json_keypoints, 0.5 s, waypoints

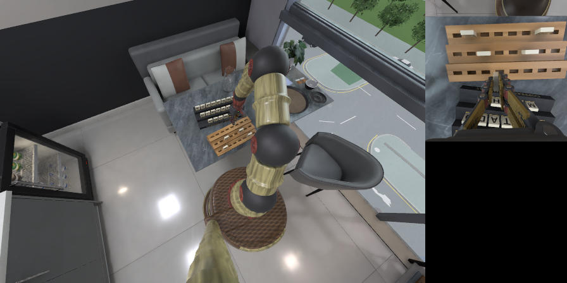R 559 -172 116, -1 0 -100, -21 98 0, 11. Base. Camera 37 170 1017, 41 -14 -90, -31 -95 0
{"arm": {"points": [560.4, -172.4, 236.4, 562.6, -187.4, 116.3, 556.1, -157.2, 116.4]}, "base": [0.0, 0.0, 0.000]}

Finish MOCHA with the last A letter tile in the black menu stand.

{"arm": {"points": [654.8, -192.9, 226.6, 668.6, -197.0, 106.6, 641.2, -189.9, 106.5]}}
